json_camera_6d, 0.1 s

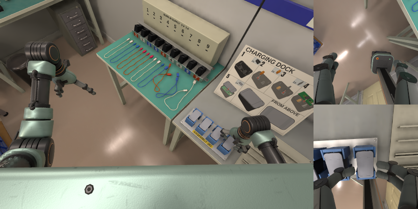R 368 191 772, 3 49 87, 71 61 -36, 43, tips 0 -31 129, 12 29 131, -12 29 131. L -367 -54 706, 0 48 88, 100 -1 1, 126, tips 0 75 145, 12 -74 147, -12 -74 147. Base. Camera 1645, 0 -47 -88
{"right": {"position": [0.368, 0.191, 0.772], "rotation": [0.705, -0.628, 0.329, 0.708, 0.606, -0.362], "gripper": 0.043, "thumb": [0.000, -0.031, 0.129], "index": [0.012, 0.029, 0.131], "middle": [-0.012, 0.029, 0.131]}, "left": {"position": [-0.367, -0.054, 0.706], "rotation": [-0.015, -0.879, 0.476, 1.000, -0.013, 0.006], "gripper": 0.126, "thumb": [0.000, 0.075, 0.145], "index": [0.012, -0.074, 0.147], "middle": [-0.012, -0.074, 0.147]}, "base": [0.000, 0.000, 0.000]}

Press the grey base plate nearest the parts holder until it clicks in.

{"right": {"position": [0.368, 0.190, 0.772], "rotation": [0.705, -0.628, 0.329, 0.709, 0.606, -0.361], "gripper": 0.031, "thumb": [0.000, -0.024, 0.129], "index": [0.012, 0.024, 0.131], "middle": [-0.012, 0.024, 0.131]}, "left": {"position": [-0.367, -0.054, 0.706], "rotation": [-0.015, -0.879, 0.477, 1.000, -0.013, 0.006], "gripper": 0.126, "thumb": [0.000, 0.075, 0.145], "index": [0.012, -0.074, 0.147], "middle": [-0.012, -0.074, 0.147]}, "base": [0.000, 0.000, 0.000]}
